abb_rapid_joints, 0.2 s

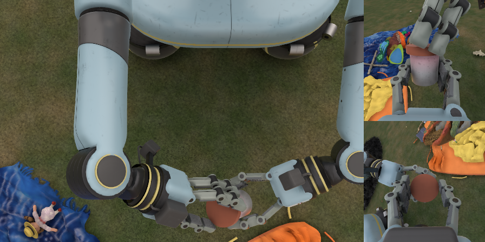R joints 33 -5 82 48 -75 -41, 568 -33 300, 23 76 -60, 62 -59 -52, 57. L joints 33 -7 62 69 -61 69, 562 -21 255, 33 -87 -37, -94 -30 -14, 45. Torso joints 23. Camera 560 -99 888, -24 0 -97, 0 100 0
T_ROB_R: MoveAbsJ [32.6,-4.5,81.8,47.6,-75.1,-40.6], vmax, fine, tool0;
T_ROB_R: g_MoveTo 57.4;
T_ROB_L: MoveAbsJ [32.8,-7.0,62.4,68.7,-60.6,68.8], vmax, fine, tool0;
T_ROB_L: g_MoveTo 45.4;
Set_torso [23.0];

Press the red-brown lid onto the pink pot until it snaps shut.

T_ROB_R: MoveAbsJ [32.5,-4.9,81.5,47.2,-74.9,-40.7], vmax, fine, tool0;
T_ROB_R: g_MoveTo 48.5;
T_ROB_L: MoveAbsJ [31.5,-8.6,67.5,59.9,-60.2,75.3], vmax, fine, tool0;
T_ROB_L: g_MoveTo 36.2;
